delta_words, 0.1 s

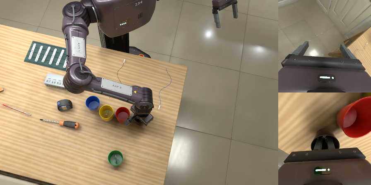R 38 1418 416, -2 100 3, -69 -3 72, 16. L 457 1202 857, 30 74 -60, -81 -12 -57, 110. Base. Camera 2236, 2 93 37, 100 -2 0

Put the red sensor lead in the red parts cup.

R down 1 tipnear 1 tipright 1 close 4 L left 1 tipaway 0 B500500500
